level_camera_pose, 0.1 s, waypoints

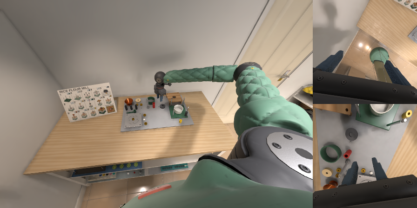R 31 612 680, 0 100 0, 54 0 -84, 38. L -731 179 147, 0 100 0, 90 0 44, 110. Base. Head -26 45. Camera 811, 0 71 71, 100 0 0
R508653420500600500554500416038 L317545287500600500590500544110 B500500500 E500500

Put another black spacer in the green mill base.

R483658425500600500557500418038 B500501500 E501500
